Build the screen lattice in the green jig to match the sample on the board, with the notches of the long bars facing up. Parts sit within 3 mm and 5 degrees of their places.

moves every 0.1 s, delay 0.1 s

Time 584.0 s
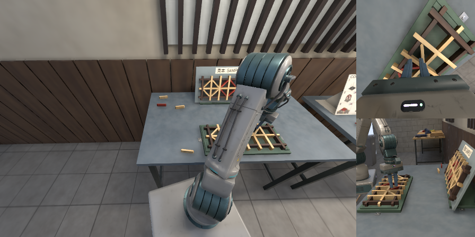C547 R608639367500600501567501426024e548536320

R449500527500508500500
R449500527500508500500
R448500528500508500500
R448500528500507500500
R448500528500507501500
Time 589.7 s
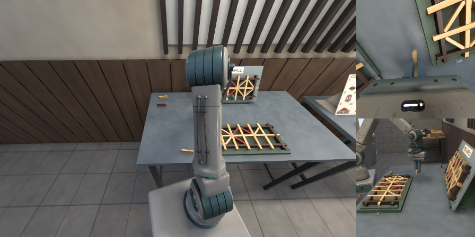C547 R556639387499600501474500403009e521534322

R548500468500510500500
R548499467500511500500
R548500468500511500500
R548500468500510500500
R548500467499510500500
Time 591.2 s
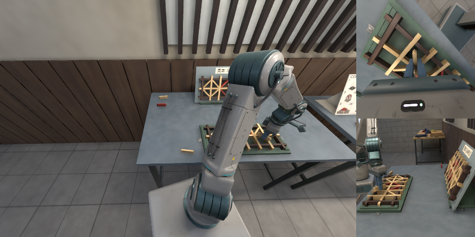C547 R618641346499600501431500427009e548537322

hold
R500500500
hold
hold
hold
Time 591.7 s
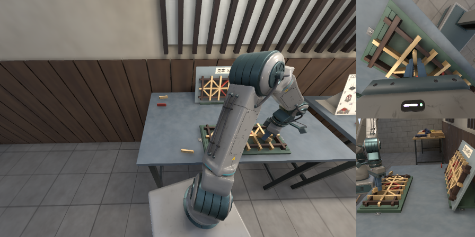C547 R618642346499600501431500427009e548537322

R500503499
R500507500
R500509500
R500507500
R500506499
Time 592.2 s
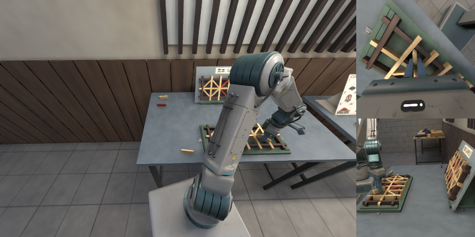C547 R618645346499600501431500427009e549538323

R500506500
hold
hold
R500500500
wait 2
R500506500
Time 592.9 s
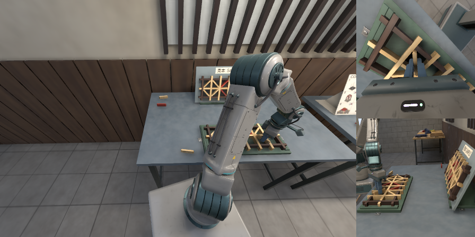C547 R618646346499600501431501427009e549539324

R500511500
R500512500
R500508500500500500510
R500504499500500500509
hold
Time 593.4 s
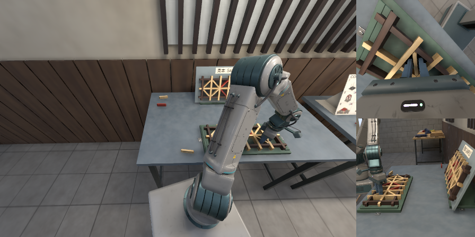C547 R618650346499600501431500427018e551540325

hold
R499498500
R499490500
R499480500
R494472503500498499500
R485472508500497500500
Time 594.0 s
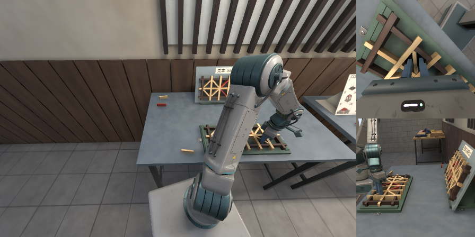C547 R617644346500600501432501427018e548537322

R471481516500495500500
R460492522500494500506
R451499528500492500500
R448500530500492500500
R447500530500493500500
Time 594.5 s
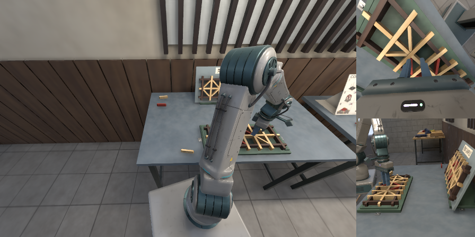C547 R598639357500600501440501420024e536532318

R447500530500493500500
R446500530500493500500
R446500530500492500500
R447500529500492500500
R447500530500493501500
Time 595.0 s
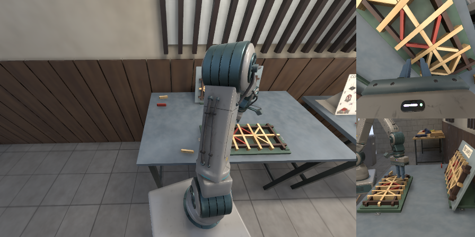C547 R573639370500600501450501413024e524531316

R447500530500493501500
R446500530500493500500
R446500529500493500500
R447500530500493500500
R447500530500493501500
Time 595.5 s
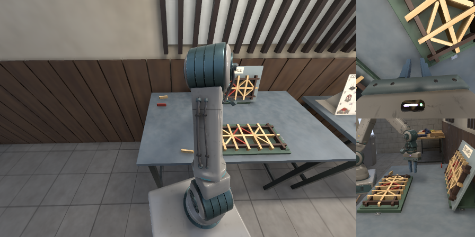C547 R544639387500600500462500408024e514533319

R447500530500493501500e476511511
R447500529500492500500
R446500530500492500500
R446500530501493500500
R447500530501493501500
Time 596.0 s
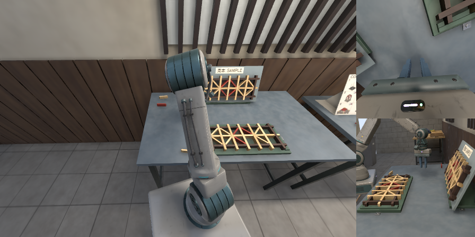C547 R517639401500600500474500403024e503540325

R447501530500493500500
R447501530500493500500
R446501530500493500500
R447500529501493501500
R447500529501492501500
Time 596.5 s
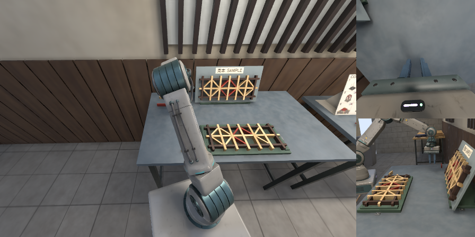C547 R493639415500600500485500401024e492551334

R448500529500492501500
R454503526500493500500
R462506522500493500500
R473507515501494500500
R483507509501496501500
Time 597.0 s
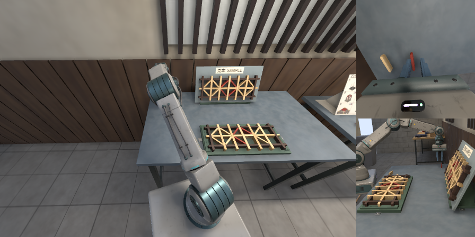C547 R470640427500600500498500400024e486566343

R492505504500498501500
hold
hold
hold
hold
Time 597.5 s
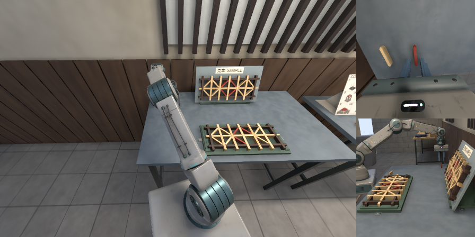C547 R467642429499600500501500400024e486568344

R501510500
R501520500
R500527500
R499525500
R500519500
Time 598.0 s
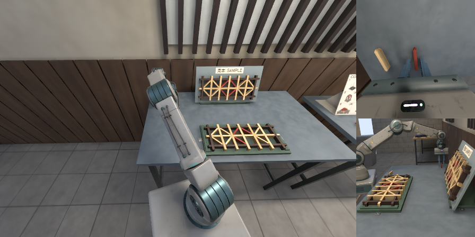C547 R467651429499600500500500400024e485570345

R500513500
R500506500
hold
hold
R500500500500500500476
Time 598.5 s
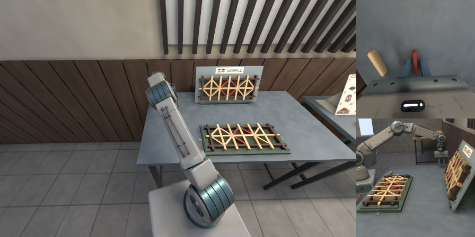C547 R467654429499600500500500400024e484572346

hold
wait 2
R500498500
R501489500
R502478500
R506469497501499500500
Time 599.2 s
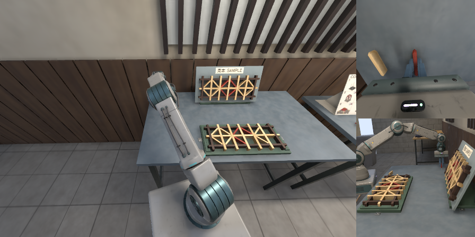C547 R467651429499600500500500400009e485570345

R512468493500497500500
R524473485500494500500
R537481478500492499500
R547490471500492499500
R551496468500492500500
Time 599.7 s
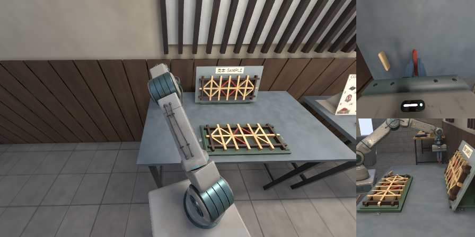C547 R478639422499600501509501400009e491555337

R553500468499492500500
R553500468499492500500
R552500468499492499500
R552500467500492499500
R551499467500491500500
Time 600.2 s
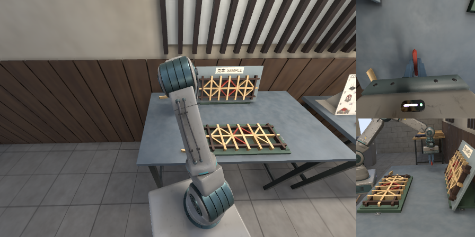C547 R505639406499600501523501403009e503540326

R552499467500491500500
R552500468499492500500
R552500468499492499500
R552500468499492499500
R552499467500492500500
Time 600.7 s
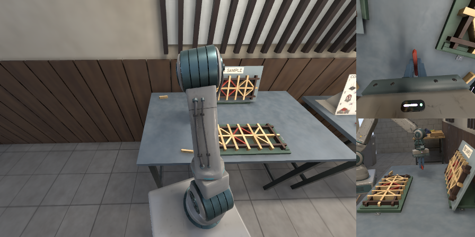C547 R530639390499600501537501407009e516532317

R552500467500492500500
R552500468500492500500
R551500468499492500500
R551500468499492500500
R552500467500492499500
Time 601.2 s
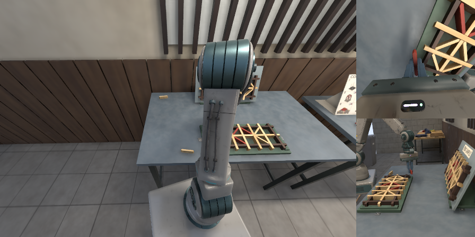C547 R559639372499600501551501414009e526528310

R552500467500492499500
R552500467500492500500
R552500468499492500500
R552500468500492500500
R550500468500492499500
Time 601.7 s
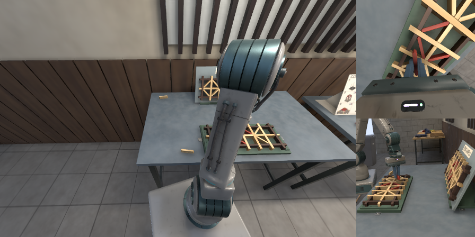C547 R582639358499600501561501421009e536527307

R545502471500492499500
R537503477499492500500
R525505484499493500500
R515506491500495500500
R507505496
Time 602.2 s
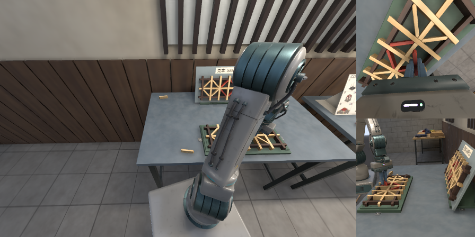C547 R601641346499600501571501430009e543529308

R503502498
hold
R500500500
hold
hold
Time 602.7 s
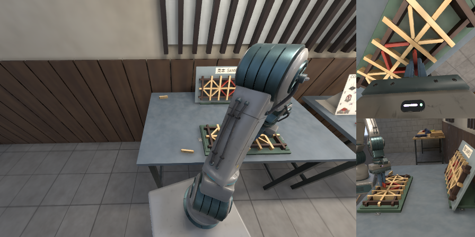C547 R602642346499600501572501430009e544529308

hold
R500503500
R500507500
R500508500
R500507500
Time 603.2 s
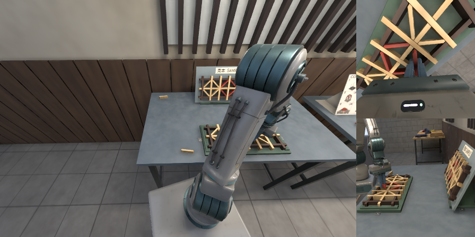C547 R602644346499600501572501430009e545530309

R500506500
R500507500
hold
hold
hold
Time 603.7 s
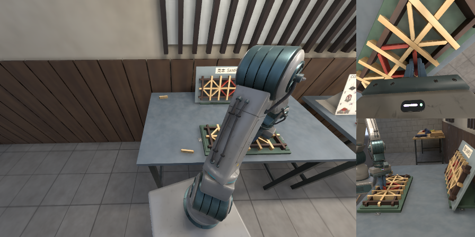C547 R602646346499600501572501430009e546531311

hold
hold
hold
R499500500
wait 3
R500506500
R500511500
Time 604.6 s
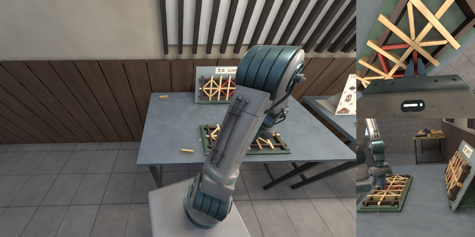C547 R602647346500600501572501430009e546531311

R499512500
R500509500500500500510
R500504499500500499509
hold
hold
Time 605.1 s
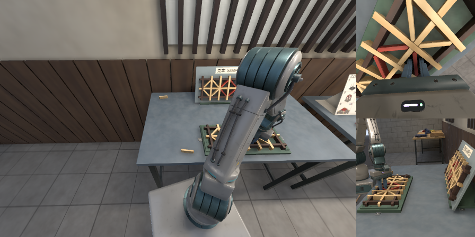C547 R602651345500600501572501430018e547532313

R500498500
R500490500
R499480500
R493472499500503499500
R484473498501507498500
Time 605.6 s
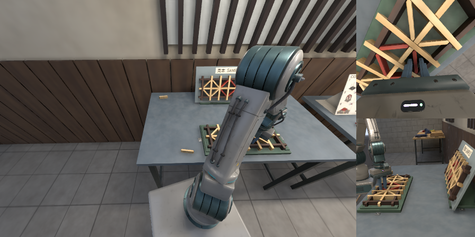C547 R601644345501600501571500430018e544529308

R469482496501511497500
R457493495501513496506
R448499494500514496500
R444500493500514496500
R443499493500514495500
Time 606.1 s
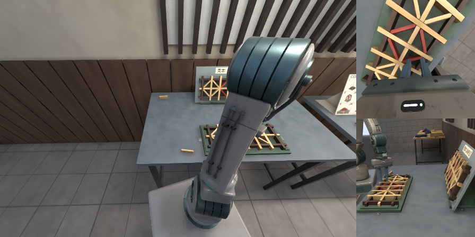C547 R583639343506600501556497417024e532523293

R443500493500515495500
R443500494500515496500
R443500493500515496500
R443500493500515496500
R443500492499515496500
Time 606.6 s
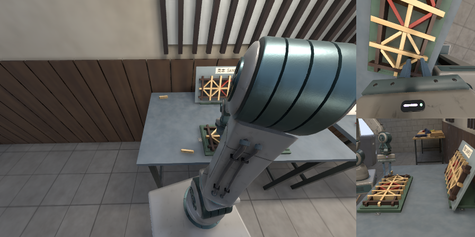C547 R552639339516599498531493405024e529521278

R443500493499515496500
R443500492498515496500
R443500492498515497500
R444500493498515497500
R450502494498514497500
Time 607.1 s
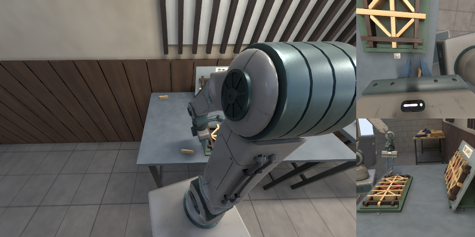C547 R526639335521597491509489401024e525521279

R457504494498514497500
R470507495498512498500
R481508497498509498500
hold
R497502500499502500500
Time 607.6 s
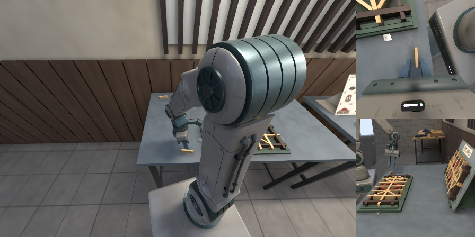C547 R510642333525596484489486402024e519522287

R500500499500501501500
hold
R500500500
R501505500
R504514498
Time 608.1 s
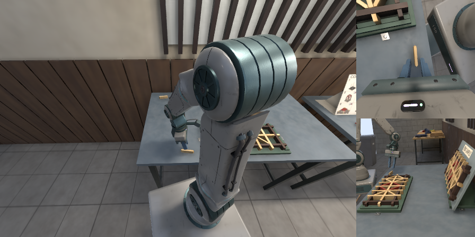C547 R510642333524596484488486402024e519522287

R506522497
R507524496
R505521496
R504515497
R502509498
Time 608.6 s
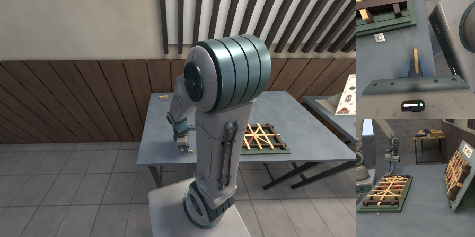C547 R512653331524596483488486402024e515524295

R501504500
R500501500
hold
R500500500500500500476
R500500500
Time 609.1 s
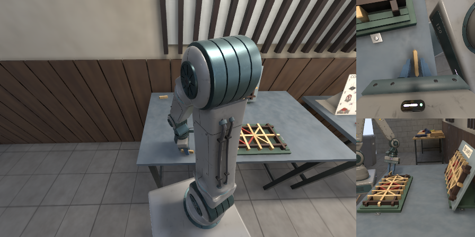C547 R513654331524596484488486402024e515524295

hold
hold
R500494500
R500484500
R501474501
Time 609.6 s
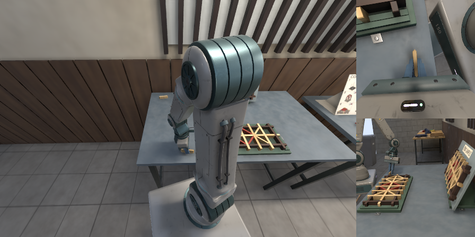C547 R513651331524596484488486402009e516523293

R504468502500499500500
R512471505501496499500
R524479509501493499500
R537489513501490500500
R549496516501489500500
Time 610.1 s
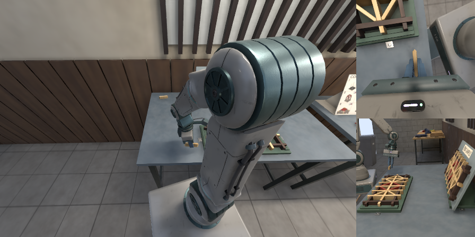C547 R521639334525596487497488401009e524521282

R555499516502488499500
R557500516502488499500
R557500515502488499500
R558500514502488500500
R558500513502488500500
